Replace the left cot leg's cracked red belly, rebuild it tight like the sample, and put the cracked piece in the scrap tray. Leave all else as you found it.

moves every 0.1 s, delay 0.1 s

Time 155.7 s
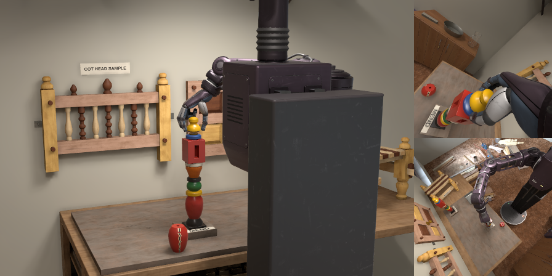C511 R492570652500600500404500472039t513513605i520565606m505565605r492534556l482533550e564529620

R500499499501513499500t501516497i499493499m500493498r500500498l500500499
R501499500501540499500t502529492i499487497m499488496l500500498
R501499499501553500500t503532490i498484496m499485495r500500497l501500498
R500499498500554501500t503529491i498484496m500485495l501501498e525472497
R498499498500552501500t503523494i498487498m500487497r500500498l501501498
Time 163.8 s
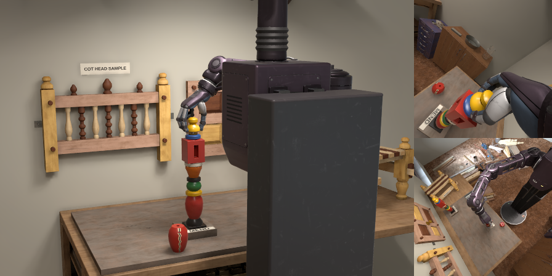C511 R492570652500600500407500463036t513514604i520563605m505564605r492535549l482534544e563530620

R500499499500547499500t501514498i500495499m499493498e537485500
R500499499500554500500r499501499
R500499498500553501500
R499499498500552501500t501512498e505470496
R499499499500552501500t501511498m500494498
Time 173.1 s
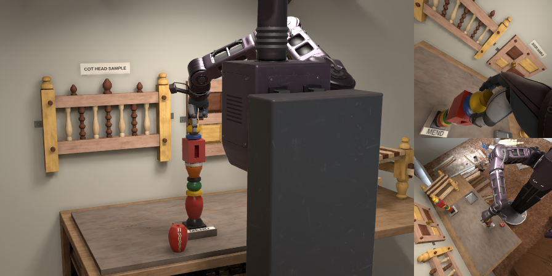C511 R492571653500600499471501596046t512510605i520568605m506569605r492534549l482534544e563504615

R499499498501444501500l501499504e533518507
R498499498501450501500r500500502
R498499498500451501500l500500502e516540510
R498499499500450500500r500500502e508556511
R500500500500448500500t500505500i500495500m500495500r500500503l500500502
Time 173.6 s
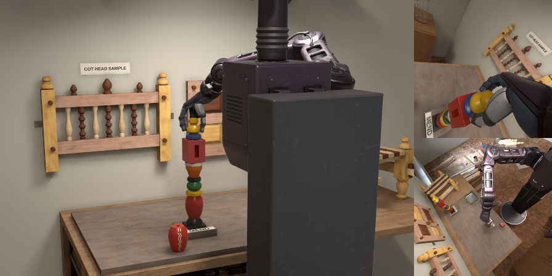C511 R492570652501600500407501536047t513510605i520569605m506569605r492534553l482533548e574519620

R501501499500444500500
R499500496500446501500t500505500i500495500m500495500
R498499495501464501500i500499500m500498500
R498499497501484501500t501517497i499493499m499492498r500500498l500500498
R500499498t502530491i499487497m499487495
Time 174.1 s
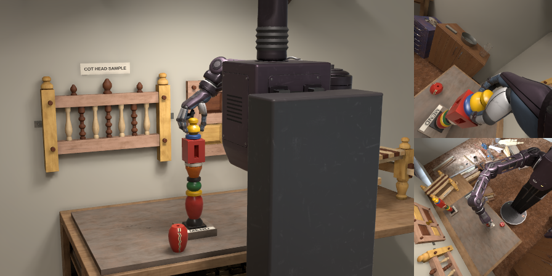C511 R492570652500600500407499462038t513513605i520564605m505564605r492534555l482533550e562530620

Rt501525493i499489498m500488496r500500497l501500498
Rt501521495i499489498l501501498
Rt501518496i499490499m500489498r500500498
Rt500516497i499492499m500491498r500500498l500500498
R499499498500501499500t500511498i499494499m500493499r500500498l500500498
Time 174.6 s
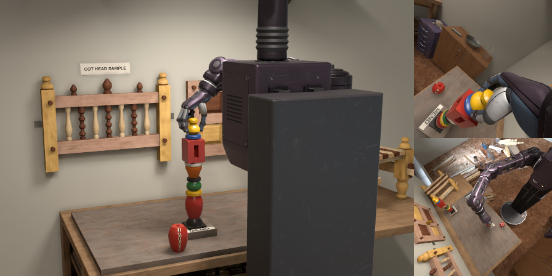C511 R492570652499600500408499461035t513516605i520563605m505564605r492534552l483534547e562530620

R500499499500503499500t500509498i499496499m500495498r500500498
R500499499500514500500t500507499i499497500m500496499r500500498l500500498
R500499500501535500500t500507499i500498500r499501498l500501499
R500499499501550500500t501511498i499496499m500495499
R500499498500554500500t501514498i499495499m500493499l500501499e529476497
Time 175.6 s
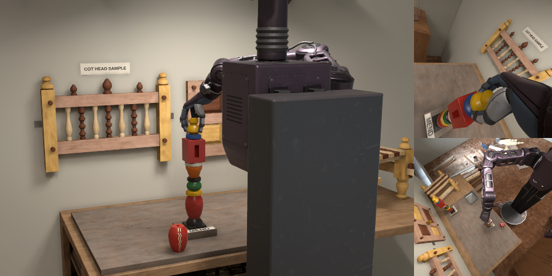C511 R492571652501600500429501571035t512515604i520563605m505563605r491536547l482535543e572515619

R500499499500561500500t502514497m500493498e460484495
R500500498500562500500t501513498e447473488
R500500498500563500500e437468480
R500500498500562499500e433473473
R500499498500546500500t501506499i500497499m500497499e448485478
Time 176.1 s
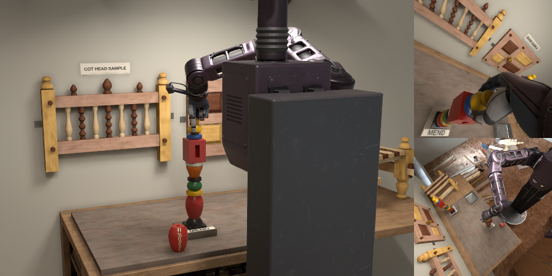C511 R492571653500600499524501597036t512515604i520563605m505563605r491536547l482535543e547504612

Rt501500500i500501500m500501500
R501499500500490500500t500498500i500503500m500503500
R501499499500462500500t500496500i500504500m500504500
R501499498500445500500t500495500i500505500m500504500r500500501l500500501e550497514
R500499498500439500500r500497503
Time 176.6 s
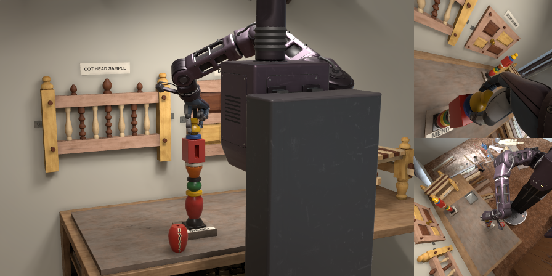C511 R492571653500600500523500597043t512511605i520566605m505567605r491536547l482535543e551501612

R499499499500437500500t500499500r500498505l500498504
R497499499500437501500r500499503l500499503e546511509
R498499498501441501500r500500502
R498499498501447501500r500500502l500500501
R498499498501451501500l500500501e523538511
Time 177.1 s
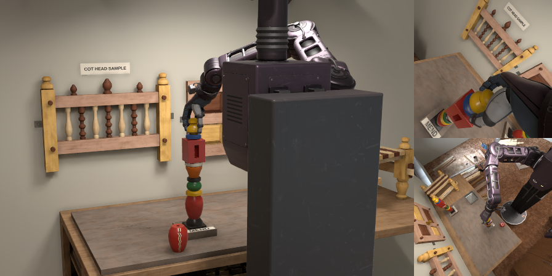C511 R492571652501600500429501571047t512509605i520569605m505569605r492534552l481534547e571507617

R498499498500451501500r500500502l501500501e515553512
R499499499500449501500t500501500i500499500m500499500r500500502l501499503e502559510
R500500499500446500500t500505500i500495500m500495500r500500502
R500500498500442500500
R498499496501454501500t500505500i500495500m500495500
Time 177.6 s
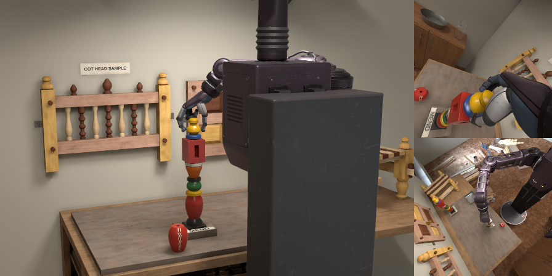C511 R492571653501600499400501493042t513512605i520566605m505566605r492534555l482532550e567529621

R498499496501478501500t500501500i500499500m500499500
R500499499501510500500t501515497i499494499m500494498r500500498l500501499
R502499500501538499500t502528492i499488497m500488496l501500498e534488500
R502499500500553500500t503534488i498484496m500484494r500500497l501500498
R500499498500554501500t503530490i498485497m500485495l501500498
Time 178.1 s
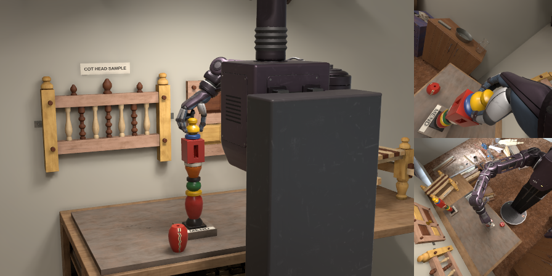C511 R492571653501600500400501494035t512516604i520563605m505564605r492534554l482533549e572527620

R498499498500552501500t503528492r500500498l500500498e511469496
R498499499500551500500t503523494i498488498m500487497r500500498l500500498
R499499499499552500500t502517496i499491498m500491498r500500498l500500498e490479497
R500499499500555500500t502512498i499494499m500494499r500500498
R500499500500559500500t502508499i499496500m500495499r500500498l500501498
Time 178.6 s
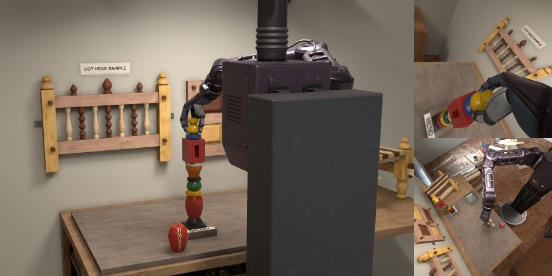C511 R492571652501600499432501573035t512516604i521563605m505564605r492533551l482533546e571515619

R500499499500561500500t502506500i499497500m500496500r500501498e456479493
R499500498500562500500e443468485
R500499498500563500500t501508499i499496499m500495499l500501499e435467478
R500499498501561500500r500501499e436479475
R500499498501543500500
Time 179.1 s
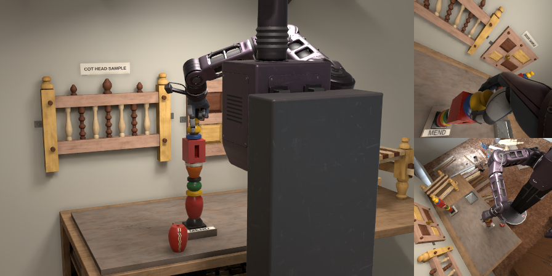C511 R492571653500600499527501596036t513514605i520563605m505563605r492534548l482534544e546504612

R500499498500521500500t501511498i499495499r500501500
R501499499t502514497i499494499m500493498r499501499
Rt502515497i499493499
hold
hold
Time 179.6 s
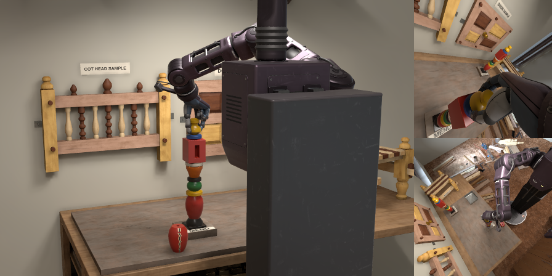C511 R493571653500600500553501585035t513515604i520563605m505563605r491536547l482535543e541504610

R499499498500498499500t501509499i499496500m500495499
R500499498500493500500t500501500i500499500m500499500
R500499499501474500500t500498500i500502500m500502500e520490503
R500499499500454500500t499497500i500504500m500504500
R500499498500442500500t499495500i500505500m500505500r500499501l500500501e551498513
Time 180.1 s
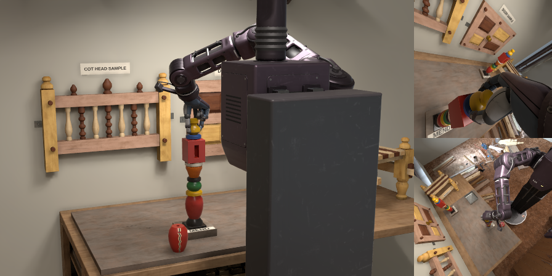C511 R492571653500600500533500594039t514513605i520564605m505565605r491536547l482535543e548501611

R500499499500439500500r501498503l500499503
R500500499500438500500t500498500r500499505
R499500499500439500500l501498503
R498499498500444501500r500500502l501499503e534518507
R498499498500450501500r500500502l501499502
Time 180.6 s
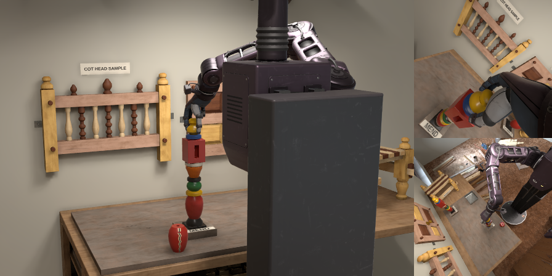C511 R492571652501600500437501577047t513509605i520569605m505569605r491534552l482533547e570507617

R498499498500452501500e516538510
R498499499500451501500r500500502l500500501e508552511
R500500499500449501500t500505500i499495500m500495500r500500502l500501502e495553509
R501501499500445500500
R500500497501445500500t500505500i500495500m500495500
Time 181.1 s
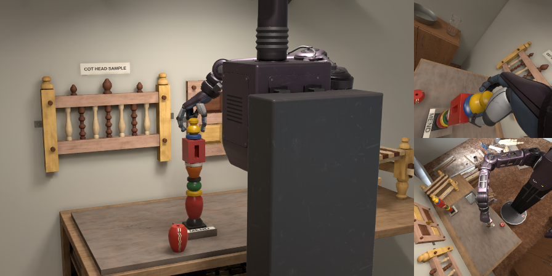C511 R492571652500600499400500504042t513511605i520566605m505567605r492534555l482533550e570527621

R498499496501463501500t500501500i500499500m500499500
R498499497501489501500t500512498i500494499m500494498r500500499l500500499
R500499499501522499500t501526493i499488497m500488496r500500497l500500498
R502499500501546499500t503534488i498484496m499483494l501500498e537485500
R501499500500555500500t503530491i498486497m499485495r500500498l501500498
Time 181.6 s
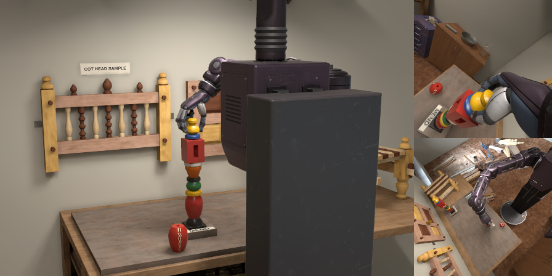C511 R492571652501600500402501482035t512515604i520562605m506564605r492534553l482533549e570528621

R499499499500554501500t503527492r500500498l501500498
R498499498500551501500t503522494i499488498m500488497r500500498e506470496
R499499498500551501500t502516496i499491498m500491498r500500498l500500498
R500499499500553500500t502511498i499494499m501493499r500500498l500500498
R500499500500557500500t501508499i499496499m501495499r500500498
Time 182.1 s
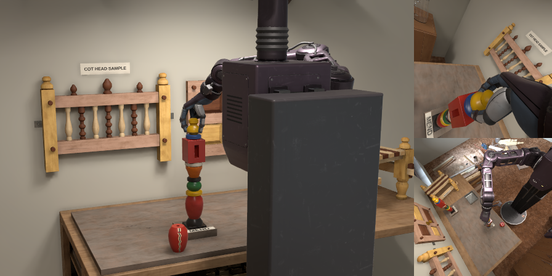C511 R492571652500600500425500566035t512515604i520562605m505563605r492534551l482533546e573515619

R500499499500560500500t501506500i499497500m500496500r500501498l500501498
R499499498500562500500m500496499l500501499e453482492
R499500498500562500500t502510499i499496500m500494499e442472484
R500500498500561500500t502510498i499495499r500501499l500501499e435470476
R501499498500555500500t501506499i500497499m500496499e440478474
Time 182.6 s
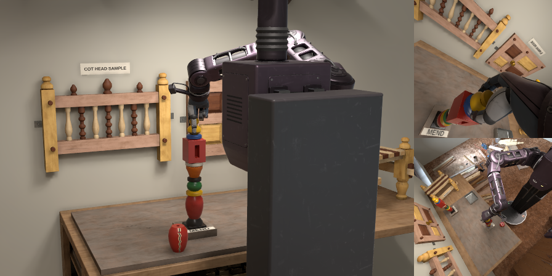C511 R492571653500600500515501599036t513514605i520563605m505563605r492535548l482534544e549505613

R500498498500532500500t500501500i500499500m500499500r500499500l500499500
R500498499501504500500t499498500i500502500m500502500r500499501l500499501
R501499499500472500500t500497500i500504500m500504500
R501499499500451500500t500495500i500506500m500506500r500500501e543495512
R500499498500440500500m500504500r500500502l500500501e555505517
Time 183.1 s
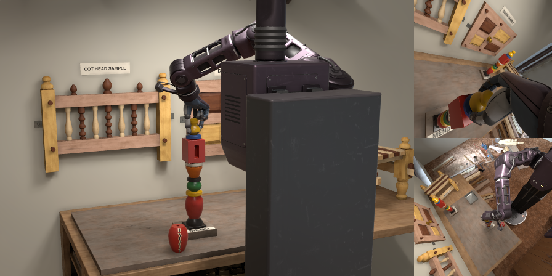C511 R492571653500600500530500595042t513511605i520566605m505566605r492534549l482534544e549501611

R499499498500438500500t500498500r500501504
R498500498500438500500r500500504l501498503
R498500498500440500500t500501500l501498503
R498499498501444501500r500500502
R499498499501449501500r500500502l500500502
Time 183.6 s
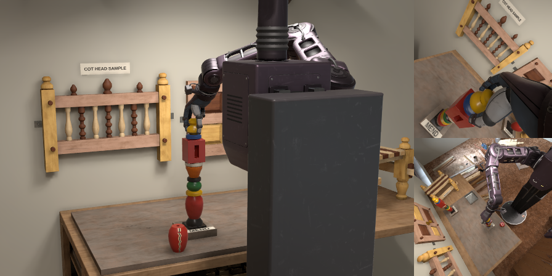C511 R492571652501600499435501576048t513509605i520569605m505569606r492534553l482532548e570508617

R499498499500451501500e515539509
R498499499500450501500e506552509
R499500499500448501500t500504500i500495500m500495500l500501501e492553507
R500501499500444500500
R500500497500447500500t500505500i500495500m500495500
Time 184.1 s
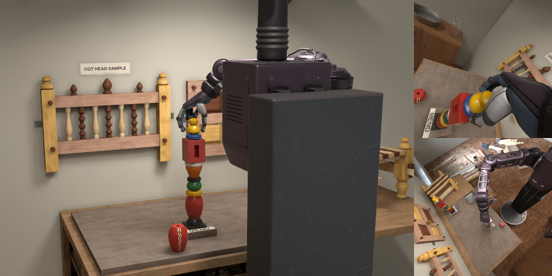C511 R492571652500600499400500500043t513511605i520567605m505567606r492534555l482533550e569529621

R498499496501466501500t500504500i500496500m500496500
R499499496501486501500t500510498i499495499m500495498
Rt501523494i499489497m500489496r500500498l500500498
R501499499t502533489i498485496m499485494l501500498
Rt502529491i499487497m499486495r500500498
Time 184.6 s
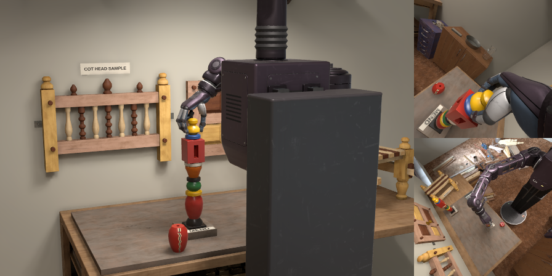C511 R492571652499600499408499461035t513515604i520562605m505563605r492534554l482533549e562531620

Rt502527492i498486497m500486496r500500498l501500498
Rt502523494i499489498m500488497r500500498
Rt501517496i499491499m500491498r500500498l500500498
Rt500511498i499494499m500493499r500500498l500500498
R500499498500501500500t500507499i499496499m500495499r499500498
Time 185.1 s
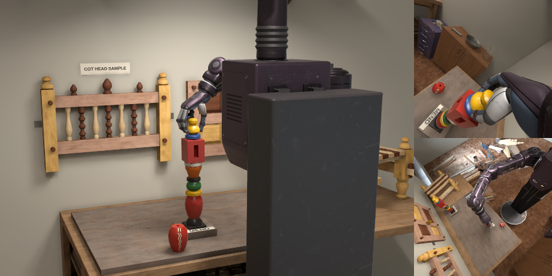C511 R492571652500600500408499461035t513515604i520562605m505563605r492534551l483533546e562531620

R500499498500503500500t500505499i500497499m500496499r499500498l500501498
R499499499501510499500i500498500m500497499r500501499l500501499
R499499500501530499500t500509499i500497500m500496499l500501500
R500499499500548499500t501514498i499495500m500494499r500501500e537485500
R501499498500555501500t502520496i499492498m500491497r500501499l500501500
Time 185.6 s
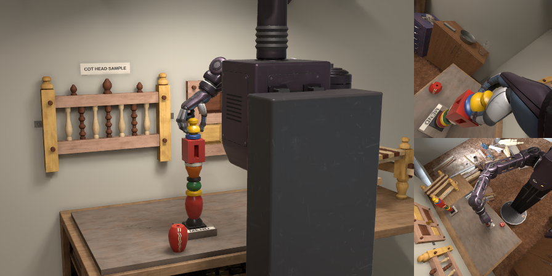C511 R492571653501600500401501486036t512514604i520562605m505563605r492535549l482534544e571529621

R500499498500553501500t502518497l500501499
R498499499500552501500t502515497i499493499m500492498r500501498e505472496
R498499499499552500500i499494499l500500499
R499499499500554500500t502514497e485485498
R500499499500557500500t502513498i499495499m499493498
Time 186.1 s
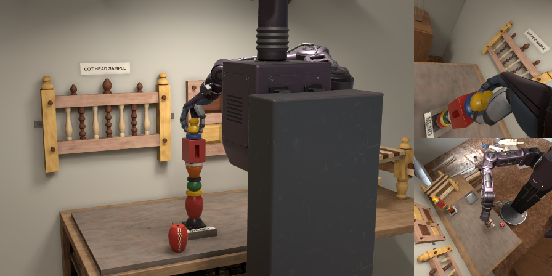C511 R492571652501600500427501568035t512515604i520562605m506563605r492536547l482535543e573517619

R500499499500560501500t502512498e462486497
R500500498500562500500e449470489
R500500498500562500500e439463481
R501500498500562499500e433470475
R500499499500552500500t501514498i499494499e444484477
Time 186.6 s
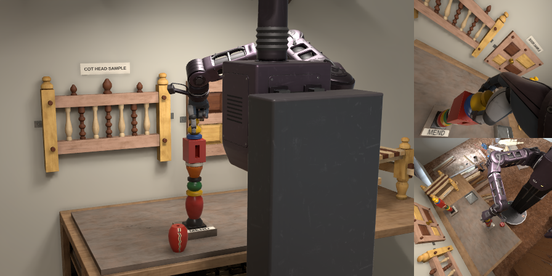C511 R492571653500600499519501598035t513514604i520562605m505563605r492536547l482535543e548505613

R500498499501529500500t501515497i499493499
hold
R502499498500501500500
hold
hold
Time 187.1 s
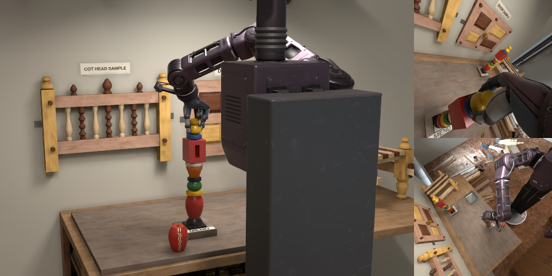C511 R493571653500600500553500585035t513515604i520562605m505563605r492536547l482535543e541504610

R498499498t500514498i500494499
hold
hold
R500499499500496500500t500512498i499495499m500494499
R500498498500489500500t500505500i500498500m500497500
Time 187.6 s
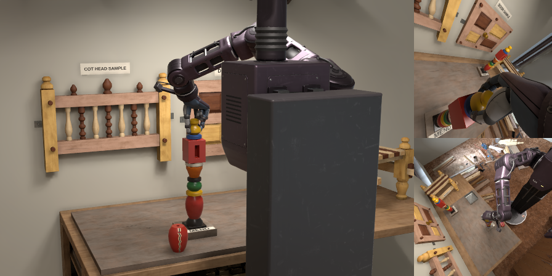C511 R492571653500600500553500585035t513514605i520562605m505563605r492536547l482535543e541504610

R500498499500471500500t500499500i500501500m500501500
R500499499500453500500t500498500i500502500m500503500e538489508
R501500499500442500500t499496500i500504500m500505500e551499513
R501499498500439500500t499495500i500506500m500505500r500500501l500500501
R500500498500439500500t499497500r500498505l500500503
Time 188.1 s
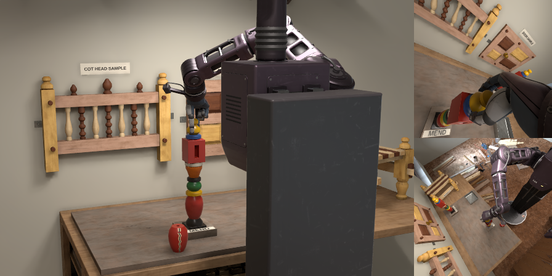C511 R492571652500600499490501600043t513511605i520566605m505567605r492536547l482535543e559502614

R498499499501441501500r500499504l501498504
R498500498501445501500l500499502
R498499499500451501500r500498503l501498503
R498499499500453500500r500498503l500499503
R498499499500452500500e507547509
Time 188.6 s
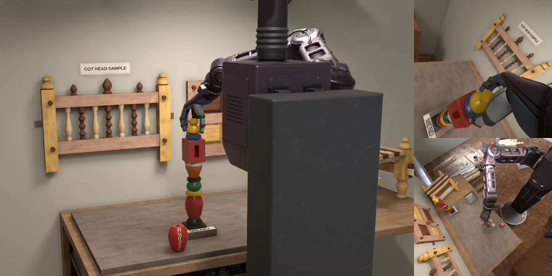C511 R492571652501600499415501552048t512508605i520570605m505569605r492533553l482533548e573513618

R500500498501449500500t500503500i500498500m500498500r500501502l500500502e495554509
R501501498500445500500t500506500i499497500m500497500l500500501
R500501497500443501500t500501500i500498500m500499500
R498499496500458501500t500500499
R498499497501479501500t500499500e480499498
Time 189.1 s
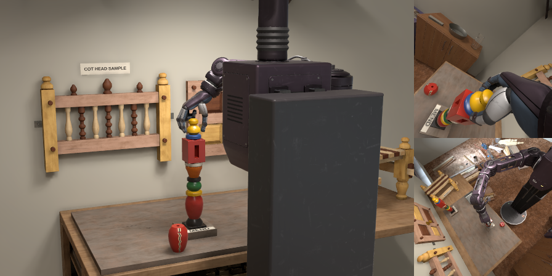C511 R492571652500600499406500467043t512512605i520567605m505568605r492534555l482532550e562531620

hold
Ri500496500m500496500
Ri500495500m500495500
Ri500495500m500495500
Ri500495500m500495500
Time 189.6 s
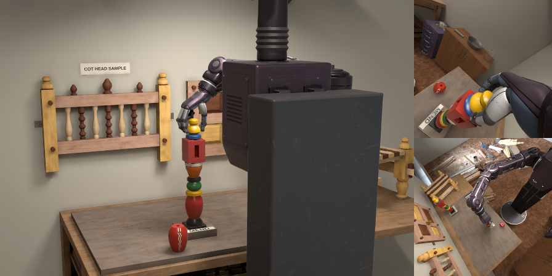C511 R492571652499600500409499458040t513511605i520563605m505564605r492534555l482532550e561529620

Ri500495500m500495500
Ri499499500m500499500
Rt501513498i499495499m500496498r500500499l501500499
Rt502527494i498489497m500490496r500500498l501500498
Rt503537488i498483495m500484494r500500497
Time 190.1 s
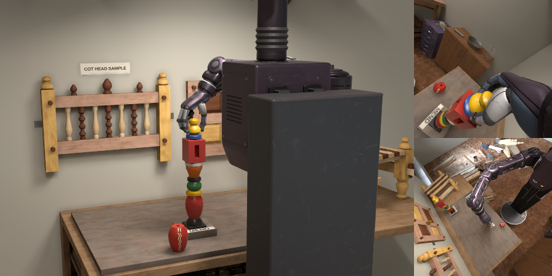C511 R492571652500600500409500458035t513513604i520561605m505561605r492534554l482533549e561529620

Rt503535489i498482495m500483494l501500498
Rt503535488i498480494m500481493r500500498l501500498
R500499498r500500498l500500498
Rr500500498l500500498
hold
R500499498500502500500t502536487r499500498l500500498
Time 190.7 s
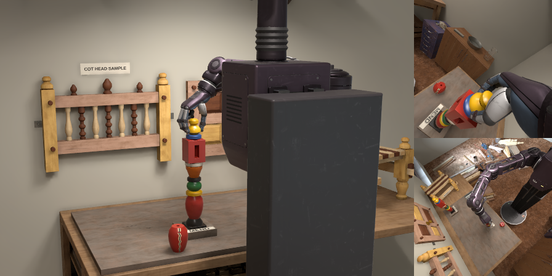C511 R492571652500600500409500458034t513513605i520560605m506561605r492534550l483533546e561529620

R499499498500506500500
R499499499500516500500
R500499500500531499500t504536488m498481493r500501498l500501499
R500499500500544499500
R500499499500550500500e530476497
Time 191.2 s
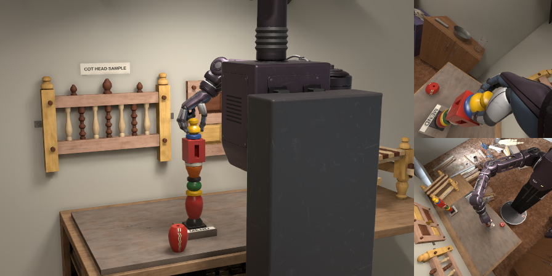C511 R492571652501600500400501494034t511513605i520559605m505561605r492534548l482533544e570527621

R500500498500552501500
R499500498500550501500
R499500499500549501500
R499500499499550500500t506536487r500501499l500501499e484474495
R500499499499552500500
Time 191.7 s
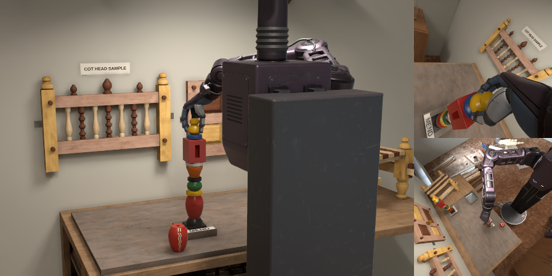C511 R492571652500600500429500571034t511513604i520559605m505561605r492535547l482534543e572513618

R500499499500553500500
R500499499501547500500
R500499499500529500500
hold
hold
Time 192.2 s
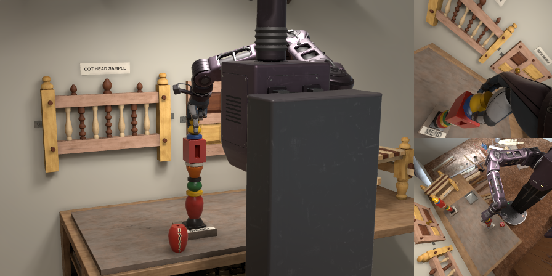C511 R492571653500600500483500598034t510514604i520559605m505561605r492535547l482535543e562510617

Rt508536487r500501500
hold
hold
R499499498500508500500
R499500498500515500500e485492496
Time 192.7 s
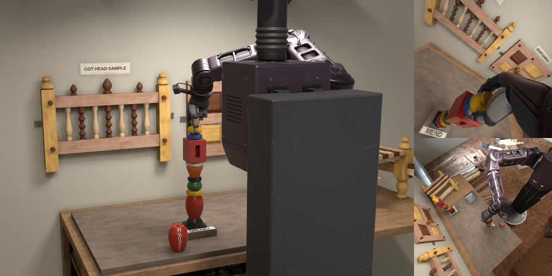C511 R492571653500600500485500599034t511514604i521559605m505561605r492536547l482535543e561510617

R499500498500519500500e479487493
R500499498500518500500t508536487e479486492
R500499498500513500500
hold
hold
